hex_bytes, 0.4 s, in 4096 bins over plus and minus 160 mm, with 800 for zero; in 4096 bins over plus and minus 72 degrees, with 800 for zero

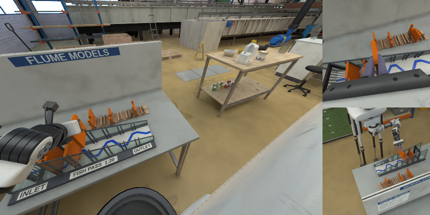R -364 354 282, -31 61 73, 92 0 40, 11. Base. Camera 592, 0 67 74, 100 0 0

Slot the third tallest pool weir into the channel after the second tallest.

7AC7EF82F800800800FF5800800800
